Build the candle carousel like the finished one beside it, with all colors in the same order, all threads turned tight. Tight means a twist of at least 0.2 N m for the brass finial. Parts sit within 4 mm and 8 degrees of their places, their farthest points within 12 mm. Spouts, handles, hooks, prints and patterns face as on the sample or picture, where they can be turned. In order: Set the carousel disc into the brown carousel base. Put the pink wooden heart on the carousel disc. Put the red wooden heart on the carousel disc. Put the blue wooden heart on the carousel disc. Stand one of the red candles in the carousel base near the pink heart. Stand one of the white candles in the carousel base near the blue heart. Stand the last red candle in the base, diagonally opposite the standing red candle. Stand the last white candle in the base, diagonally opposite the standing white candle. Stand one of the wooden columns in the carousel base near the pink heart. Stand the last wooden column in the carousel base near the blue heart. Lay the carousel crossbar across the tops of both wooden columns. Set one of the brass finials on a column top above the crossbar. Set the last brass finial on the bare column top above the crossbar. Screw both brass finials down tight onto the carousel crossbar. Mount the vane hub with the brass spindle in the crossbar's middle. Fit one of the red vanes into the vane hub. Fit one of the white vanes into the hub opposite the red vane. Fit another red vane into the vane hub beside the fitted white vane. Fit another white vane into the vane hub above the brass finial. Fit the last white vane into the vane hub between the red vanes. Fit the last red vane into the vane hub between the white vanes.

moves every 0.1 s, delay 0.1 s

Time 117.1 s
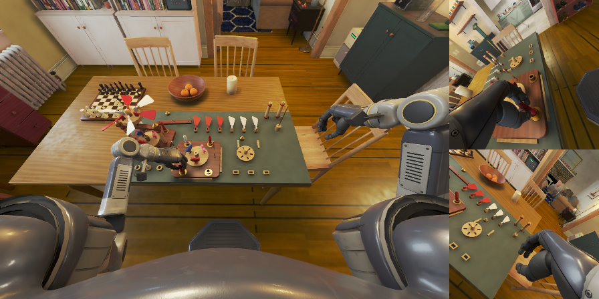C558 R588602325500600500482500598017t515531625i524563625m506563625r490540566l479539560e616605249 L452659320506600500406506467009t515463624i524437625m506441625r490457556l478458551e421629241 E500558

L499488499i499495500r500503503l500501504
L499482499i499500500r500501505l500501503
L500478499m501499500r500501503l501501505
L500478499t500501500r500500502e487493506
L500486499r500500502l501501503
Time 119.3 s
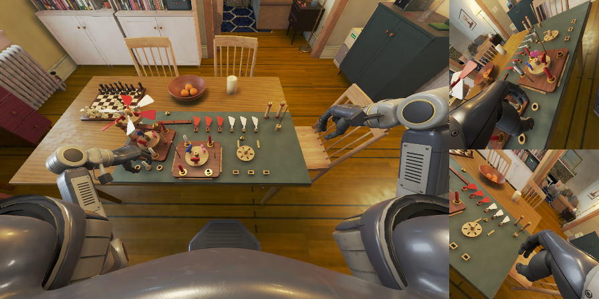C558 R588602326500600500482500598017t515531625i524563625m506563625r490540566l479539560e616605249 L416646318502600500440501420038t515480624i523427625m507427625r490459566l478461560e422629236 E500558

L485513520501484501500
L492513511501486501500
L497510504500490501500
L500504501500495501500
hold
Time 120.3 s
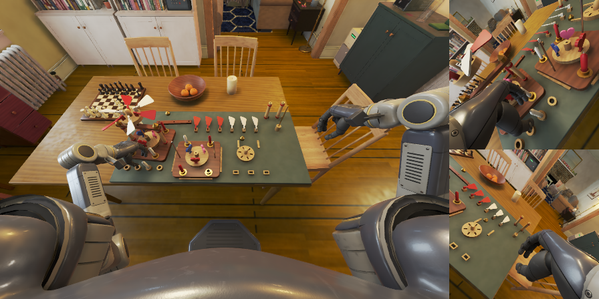C558 R588602325500600500482500598017t515531625i524563625m506563625r490540566l479539560e616605249 L408653328500600500465500406035t515478624i523428625m507428625r490459566l478461560e423630239 E500558

L500522499t500495500i500505500m500504500
L500522499t500496500i500505500m500504500
L500516499t500496500i500505500m500504500
L500508499t500496500i500506500m500505500
L500503499t500496500i500506500m500504500
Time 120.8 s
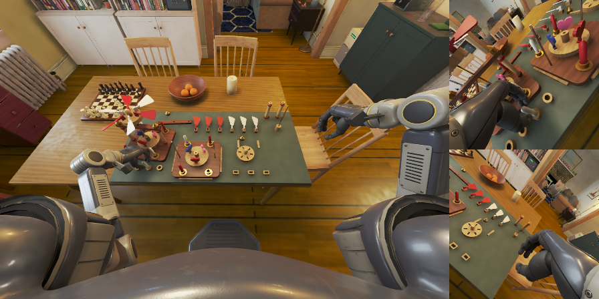C558 R588602325500600500482500598017t515531625i524563625m506563625r490540566l479539560e616605249 L408662328500600500465500406020t515470624i523436626m506435625r490459566l478461560e428632238 E500558

Lt500495500i500506500m500505500
Lt500495500i500506500m500505500
Lt500497500m500505500
Lt500500499i500501499m500505500
Lt500496499i500503499m500501500
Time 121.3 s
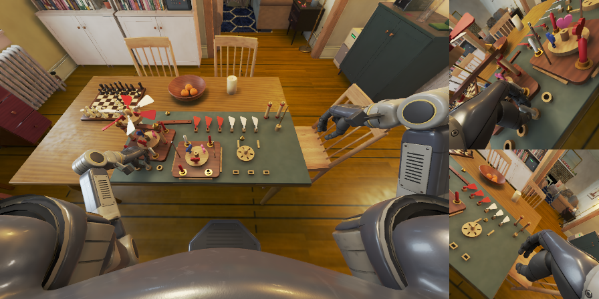C558 R588602325500600500482500598017t515531625i524563625m506563625r490540566l479539560e616605249 L408663328500600500465500406008t515466625i524444626m507442625r490459566l478461560e429632238 E500558

Lt501491498i499505499m500501499l500500499
Lt501488497i499506498m499502498r500500497l501500497
hold
L500498499i498506498m500504498r500500497l501499497
L500496499m500505498r500500497l501500498
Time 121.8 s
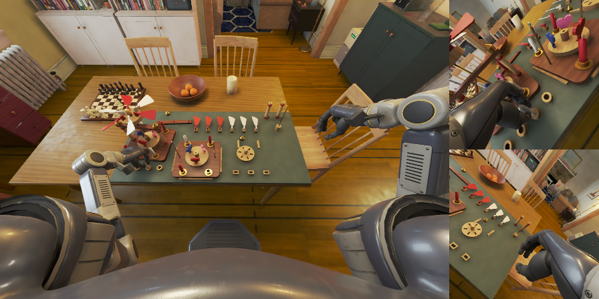C558 R588602325500600500482500598017t515531625i524563625m506563625r490540566l479539560e616605249 L408663328500600500465500406006t514464624i524445626m506442625r490459563l479461557e429632238 E500558

L499493499l500500498
L499490499t502490497i499507498r500500497l500500498
L500488499l500500498
L500487499r500499497l500499498e492497499
L500490499t502489497l500499498
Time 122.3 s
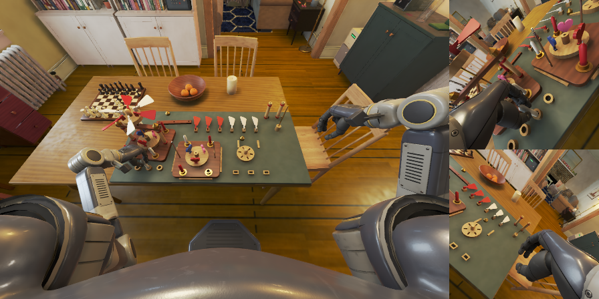C558 R588602325500600500482500598017t515531625i524563625m506563625r490540566l479539560e616605249 L408659328500600500465500406005t514464625i524445626m506443625r490459559l479460554e427631238 E500558

hold
Lr499499498l500499499
Lm500505498l500499499
Lr500499499
L502495498501504500500
L505487495501509500500
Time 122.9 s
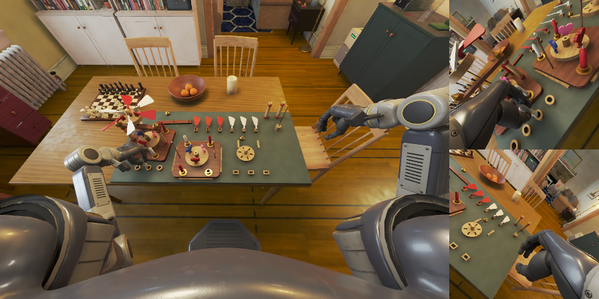C558 R588602325500600500482500598017t515531625i524563625m506563625r490540566l479539560e616605249 L409657327500600500465500406005t515464625i525445626m506443625r490458556l478458551e425631238 E500558

L512480490501513499500
L522477484500516499500
L531476479500517499500t502488496i498507497r499499500
L537477475500517499500t502487496m500506497
L540478474500517499500e509503495
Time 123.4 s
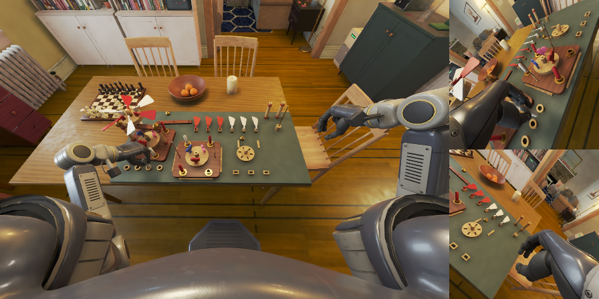C558 R588602325500600500482500598017t515531625i524563625m506563625r490540566l479539560e616605249 L420646320501600501441502419005t515464625i525446626m506443625r490457556l478458551e424630237 E500558

L542480475500517499500e508502496
L544483479500517498500e508503499
L548487484500517498500e507503503
L550492491500517499500
L551498499500517499500
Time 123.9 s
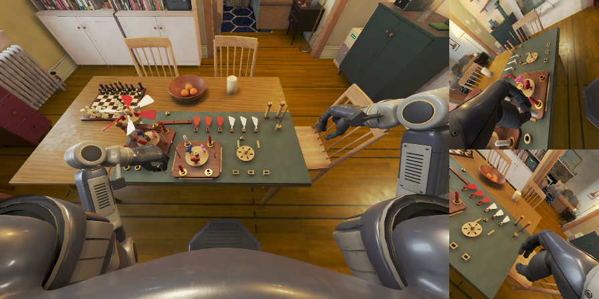C558 R588602325500600500482500598017t515531625i524563625m506563625r490540566l479539560e615605249 L444637309503600501418503442005t515464625i525446626m507443625r490457556l478458551e429632237 E500558

L551503506500517498500
L548508512500517498500
L546511516500517499500
L544513517501516499500
L538515516501516498500
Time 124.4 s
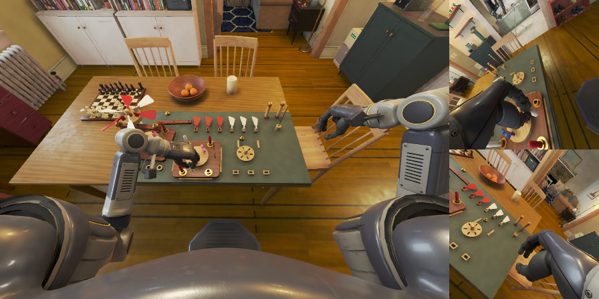C558 R588602325500600500483500598017t515531625i524563625m506563625r490540566l479539560e615605249 L471640315504600499404504471005t515464625i525446626m507443625r490457556l478458551e423630247 E500558

L530517512501517498500
L519517509501515498500
L509516505501513498500e495494514
L503511502501509499500
L500505500501504499500
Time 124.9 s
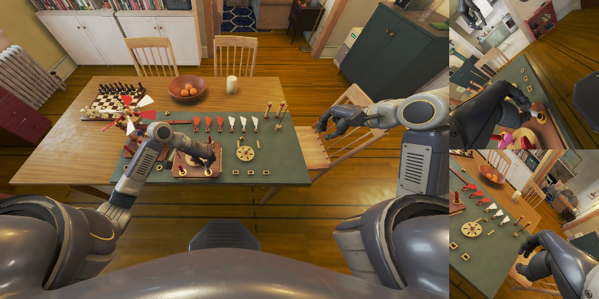C558 R588602325500600500483500598017t515531625i524563625m506563625r490540566l479539560e615605249 L483649320506600499400506499005t515464625i525446626m507443625r490457556l478458551e419626261 E500558

Lt503487496
hold
L500499499
L500503499501500501500
L500510498502500502500
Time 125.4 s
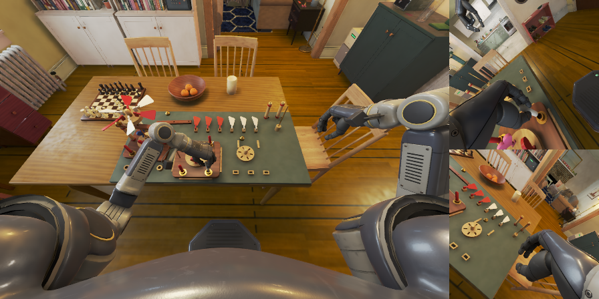C558 R588602325500600500482500598017t515531625i524563625m506563625r490540566l479539560e615605249 L483650320507600499400507501005t515464625i525445626m507443625r490457556l478458551e419626261 E500558

L499512498
L499509498
L499506499
L499505499
L499504499
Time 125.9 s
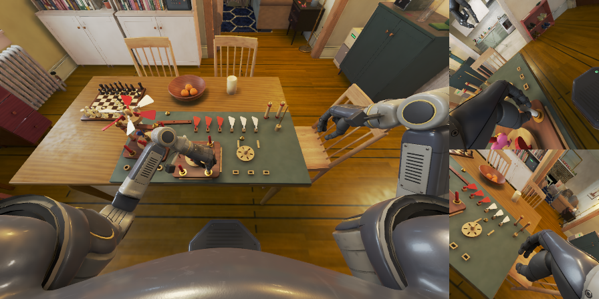C558 R588602325500600500482500598017t515531625i524563625m506563625r490540566l479539560e615605249 L483655319505600501400505501005t515464625i525445626m507443625r490457556l478458551e420627259 E500558

hold
hold
hold
L500504499t503482493i497510496m499508496
L500507499t504479492i497512495m499509496
L499509499
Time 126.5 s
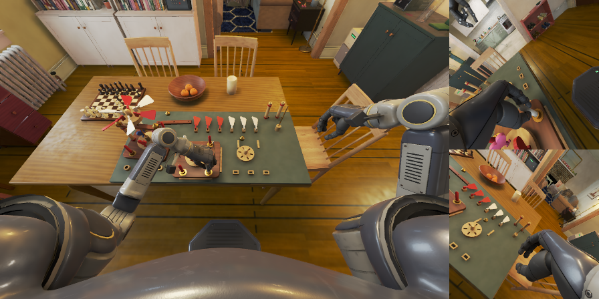C558 R588602325500600500482500598017t515531625i524563625m506563625r490540566l479539560e615605249 L483656320505600501400505501004t515463624i525446626m506443625r490457556l478458551e421627258 E500558

L499510499i496512495
L500510499
L500509499
hold
L499505499
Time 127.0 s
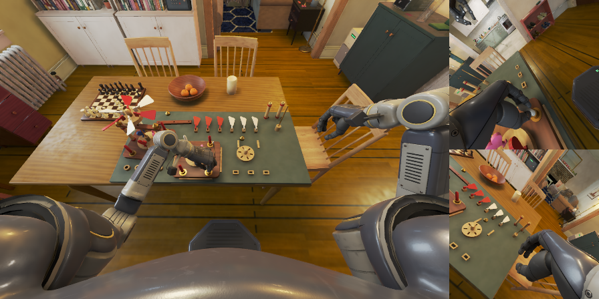C558 R588602325500600500482500598017t515531625i524563625m506563625r490540566l479539560e615605250 L483659320506600501400506501004t515463624i524446626m506443625r490457556l478458551e422628257 E500558

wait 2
L499502499t502490497i499506498m500505498
L499500499t500499500i500501500m500501500
L499500499t500502500i500499500m500499500
L499500499t500503500i500497500m500497500
L499499499t500503500i500496500m500496500
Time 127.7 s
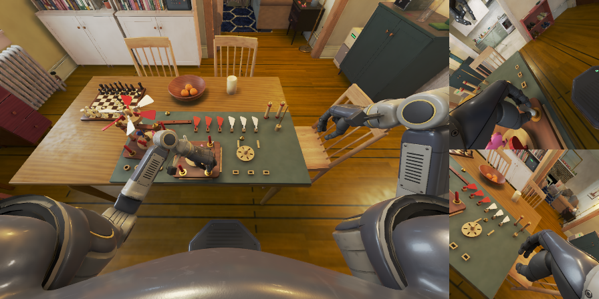C558 R588602325500600500482500598017t515531625i524563625m506563625r490540566l479539560e615605249 L483659319505600501400505501007t515465625i525444626m506442625r490457556l478458551e422628257 E500558

L500496499t500507500i501490500m500492500r500501502l500501501
L500488499i499491499m500493500r500500504l501503503
L499482499t500504500i499495499m500497500r500501504l501502505
L499478499
L500478499r501503504l500500502
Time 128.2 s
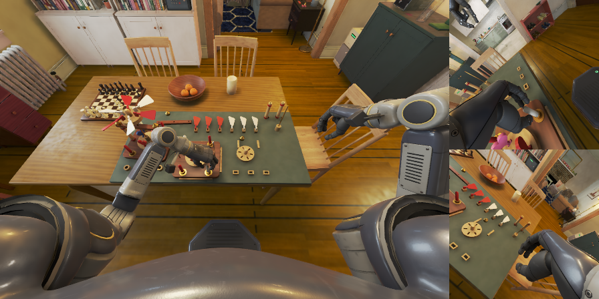C558 R588602325500600500483500598017t515531625i524563625m506563625r490540566l479539560e615605249 L483653319505600501400505501023t515472625i524434625m506434625r490458560l479461555e421627258 E500558

L500486499l500500502
L499495499r500502503
Lr500500502l500500502
hold
Lr500499501l501500502
Lr500499501
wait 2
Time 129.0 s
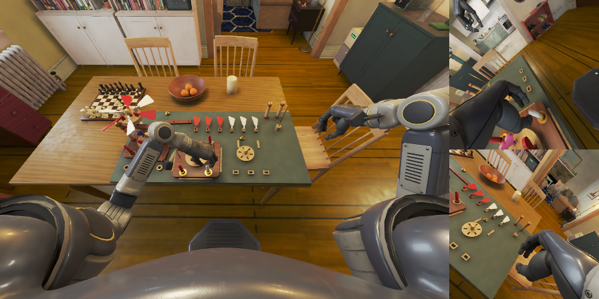C558 R588602325500600500482500598017t515531625i524563625m506563625r490540566l479539560e615605249 L483648319505600501400505501023t515473625i524434625m506434625r490460566l479461559e419626261 E500558

hold
R499494499t500492500i500509500m500508500 L499492500500494500500e497499500
R499490499t500485500i500515500m500514500 L499483500500489501500
R499492499t500487500 L499473499500485501500
L500464498500483500500
R500499498 L500455499500482500500
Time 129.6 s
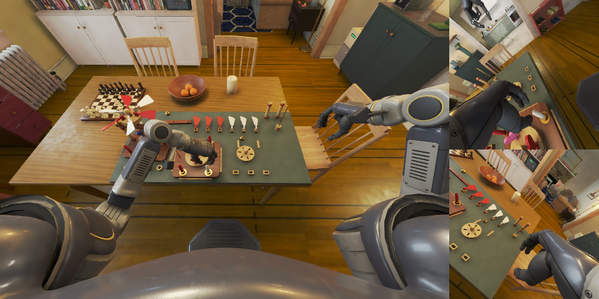C558 R587599325500600500482500598042t515519625i524576625m506575625r490540566l479539560e617603251 L483641320504600501401504487023t515473625i524434625m506434625r490460566l479461559e418625261 E500558

L499449499499482501500
L497446499499482501500
L493447500499482500500e486475533
L481455501499482500500e483476523
L466464502499483500500
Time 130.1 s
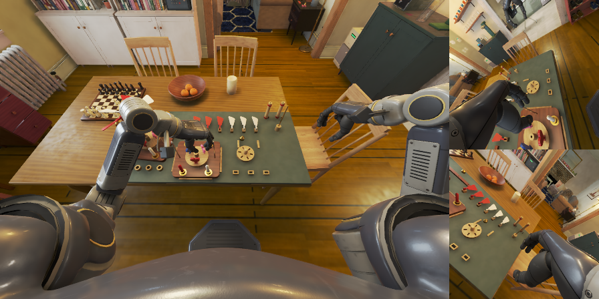C558 R588599325500600500482500598046t515516625i524577625m506577625r490540566l479539560e617603250 L482614320503600502411503454023t515473625i524434625m506434625r490460566l479461559e413617274 E500558

L455478502499483500500e476486492
L448490503499482500500e473490478
R499499499 L445496503499482501500e473492470
L446497504500482501500e476492468
L447498504500483501500e483495471
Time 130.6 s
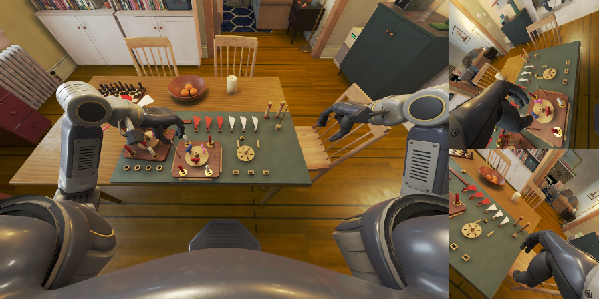C558 R588599325500600500483500598046t515516625i524577625m506577625r490540566l479539560e617603250 L458603322502600501431502427023t515473625i524434625m506434625r490460566l479461559e401610268 E500558

L446498504499483501500e490499476
L448498504499482501500e493499481
L452498504499482501500e494499484
L460498503500482501500e495498488
L468498502500483501500
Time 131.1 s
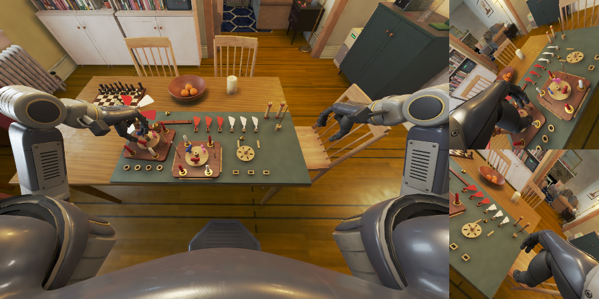C558 R588600325500600500482500598046t515516625i524577625m506577625r490540566l479539560e617603251 L430603325501600500459501409023t515473625i524434625m506434625r490460566l479461559e395609255 E500558

L477499501500485501500
L485499500500488501500
L493499499500493500500
hold
hold
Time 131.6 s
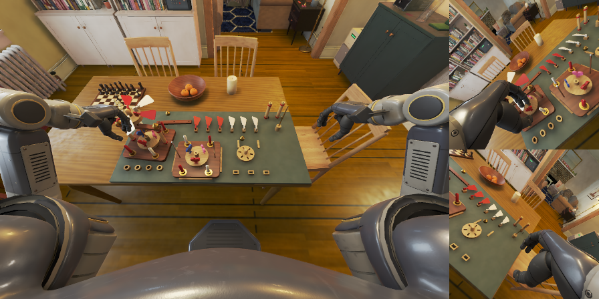C558 R588599325500600500482500598046t515516625i524577625m506577625r490540566l479539560e617603251 L418602326500600500483500402023t515473625i524434625m506434625r490460566l479461559e394608252 E500558

hold
hold
hold
L501499499
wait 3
B504502500
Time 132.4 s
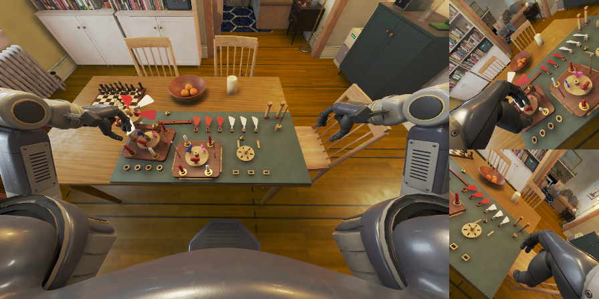C558 R588599325500600500483500598046t515516625i524577625m506577625r490540566l479539560e617603251 L418602325500600500483500402023t515473625i524434625m506434625r490460566l479461559e394608253 E500558

B513508500
B526516500
L497503503499500500500 B538523499
B545527499
B546527500
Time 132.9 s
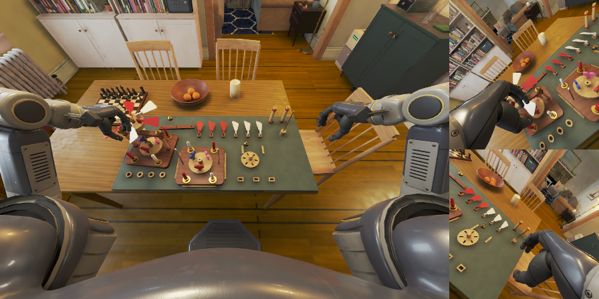C558 R587599326500600501483499598046t515516625i524577625m506577625r490540566l479539560e617603250 L418602326500600500483500401023t515473625i524434625m506434625r490460566l479461559e394608252 E500558

B541524500
B532519500
B519511500
hold
hold
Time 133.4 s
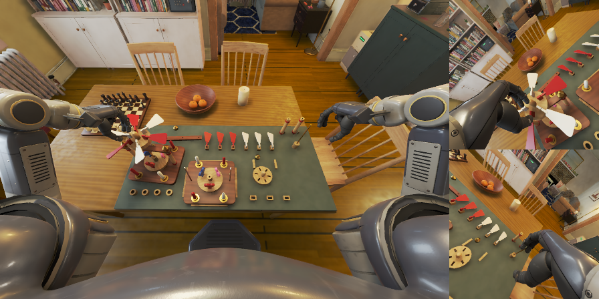C559 R588599324500600500482500598047t515516625i524577625m506577625r490540566l479539560e618603248 L419602324500600499483499402023t515473625i524434625m506434625r490460566l479461559e395608250 E500558

hold
hold
hold
hold
hold
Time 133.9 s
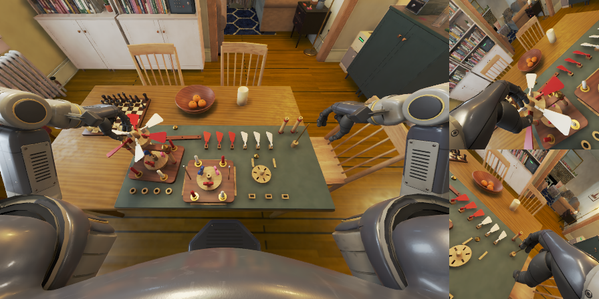C558 R588599326500600500482500598047t515516625i524577625m506577625r490540566l479539560e617603251 L418602326500600500483499402023t515473625i524434625m506434625r490460566l479461559e394608253 E500558

hold
hold
hold
R499499508500499500500
R498499519500498500500
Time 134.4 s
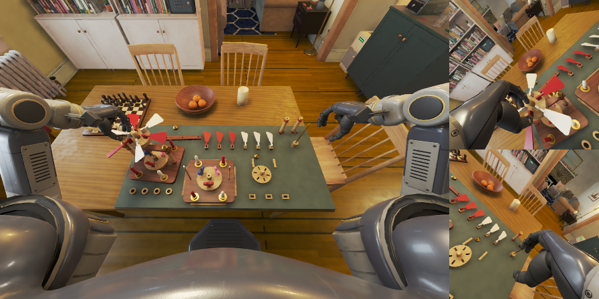C558 R588599326500600500482500598047t515516625i524577625m506577625r490540566l479539560e617603251 L418602325500600500483500401023t515473625i524434625m506434625r490460566l479461559e394608253 E500558

R498508529500497500500
R498518536500497500500
R498526541500497500500
R498529544501497500500e492502519
R497531544501498500500e492501520
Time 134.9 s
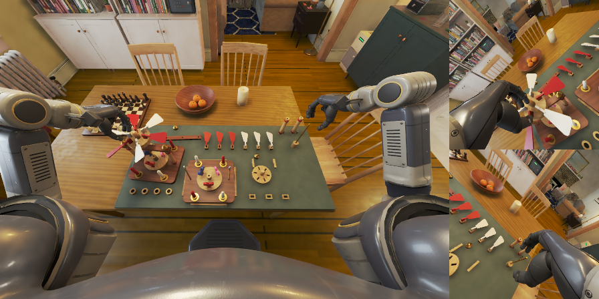C558 R587608344500600499477501597047t515516625i524577625m506577625r490540566l479539560e615602260 L418602325500600500483500402023t515473625i524434625m506434625r490460566l479461559e394608253 E500558

R497531544501498500500
R497532544501497500500
R498532544501497499500
R498532543501497499500
R498531539501497500500
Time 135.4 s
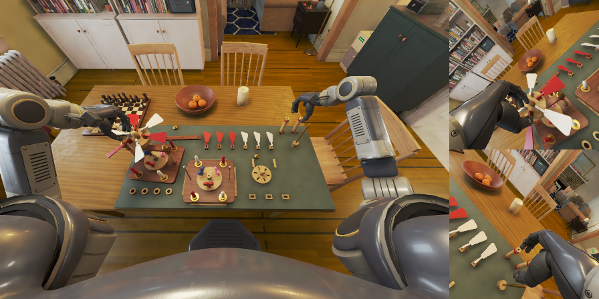C558 R585625369500600499472501596047t515516625i524578625m506577625r490540566l479539560e610602273 L418602325500600500483500402023t515473625i524434625m506434625r490460566l479461559e394608252 E500558

R498528531501497500500e489496520
R499525523501498500500e491497515
R500520513501498500500
R499515505501498500500
R500508501
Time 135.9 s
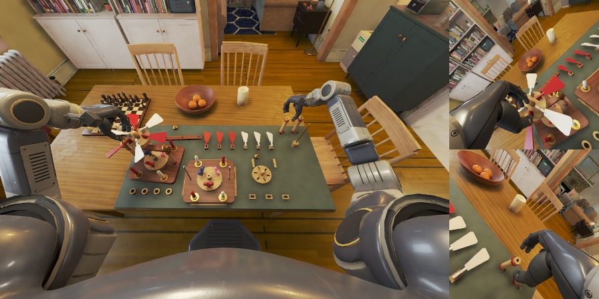C558 R585639382500600499467501594047t515516625i524578625m506577625r490540566l479539560e604601283 L418602325500600500483500402023t515473625i524434625m506434625r490460566l479461559e394608252 E500558

hold
hold
hold
R500505500t500506500i500495500m500495500
R501511501501500500500
R501519500t500506500i500495500m500495500
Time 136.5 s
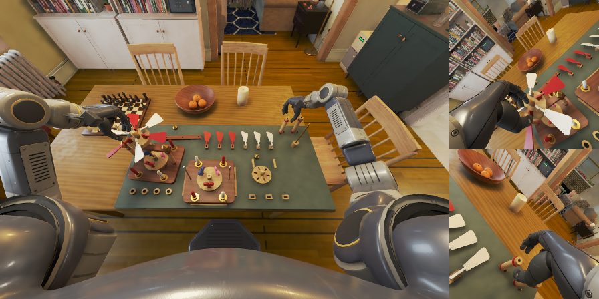C558 R585642383500600500466500594041t515519625i524575625m506574625r490540566l479539560e603602283 L418602325500600500483500402023t515473625i524434625m506434625r490460566l479461559e394608252 E500558

R500523500t500505500i500496500m500495500
R500519499t500504500i500496500m500495500
R500511499t500505500i500496500m500495500
R500505499t500505500i500496500m500495500
Rt500505500i500496500m500495500
